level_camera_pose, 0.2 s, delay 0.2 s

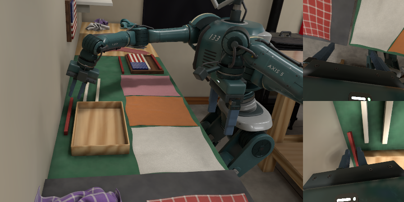R -257 481 1027, -33 94 -4, 93 33 15, 22. L 209 362 684, 0 100 0, -16 0 99, 110. Base. Camera 535, 3 43 90, 100 -8 0
R436620507467594496593533515022 L552591421500600500484500599110 B500500500

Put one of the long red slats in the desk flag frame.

R433626505467594495593533515022
